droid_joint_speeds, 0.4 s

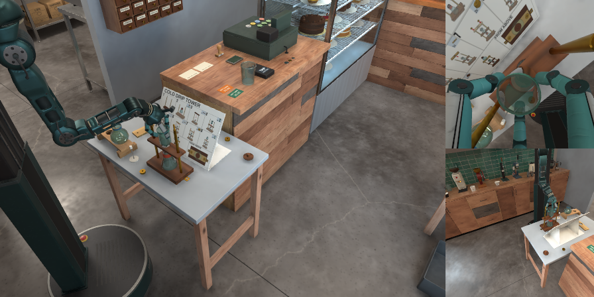R joints -10 0 103 28 -56 135, 481 119 233, 26 7 -96, -66 -71 -23, 54, tips 0 -34 152, 31 18 152, -31 18 152. Torso joints 840. Base. Camera 423 -1113 1181, 20 72 -66, 96 -29 -3

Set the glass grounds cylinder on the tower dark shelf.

[0.00, -0.01, -0.08, 0.03, 0.08, -0.05, 0.73, 0.000, 0.000, 0.000, 0.000, 0.000, 0.000, 0.000, 0.000, 0.000, 0.000, 0.000, 0.000, 0.000]
